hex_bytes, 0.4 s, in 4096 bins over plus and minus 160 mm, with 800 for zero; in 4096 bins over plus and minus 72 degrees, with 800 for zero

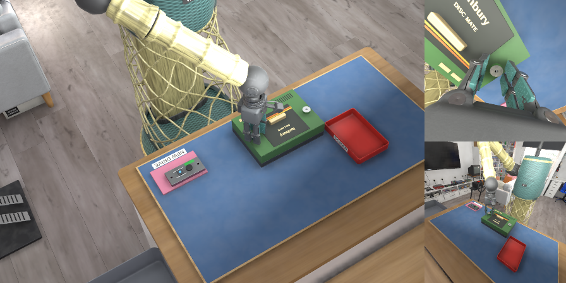R 13 1327 1059, 0 100 0, -42 0 -91, 35. Camera 1429, -7 79 61, 100 9 0

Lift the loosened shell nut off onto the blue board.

7FE7FC8028057F7D96AF6
